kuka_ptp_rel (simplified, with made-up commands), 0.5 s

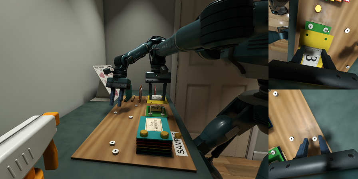R joints 95 38 -116 81 -73 48 -22, 570 -174 703, 19 32 -93, 84 -54 -1, 31. L joints 84 -11 -95 78 85 -86 -19, 374 -149 729, 1 0 -100, 95 -31 0, 50. Torso joints 218. Base. Camera 578 390 887, -17 -96 -21, -98 17 0

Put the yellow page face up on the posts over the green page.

R: PTP_REL {A1 -0.14, A2 -0.10, A3 -0.10, A4 -0.01, A5 -0.39, A6 -0.48, A7 0.20}
L: PTP_REL {A1 -0.22, A2 1.58, A3 0.10, A4 1.30, A5 -0.22, A6 0.43, A7 -0.27}
L: GRIP(44.8)
